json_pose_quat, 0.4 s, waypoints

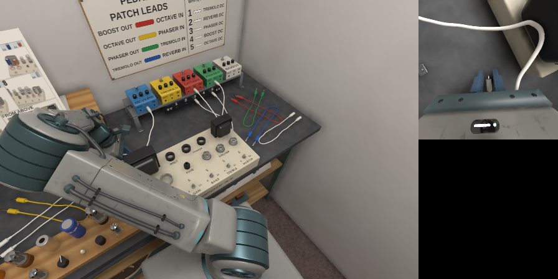R 537 144 16, -11 -32 -94, -94 34 0, 21. Base. Head -30 50. Camera -9 112 666, 56 -32 -76, -50 -87 0
{"arm": {"position": [0.537, 0.144, 0.016], "rotation": [0.141, 0.566, -0.806, 0.101], "gripper": 0.021}, "base": [0.000, 0.000, 0.000], "head": [-0.522, 0.866]}

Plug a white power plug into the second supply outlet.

{"arm": {"position": [0.547, 0.172, 0.014]}}
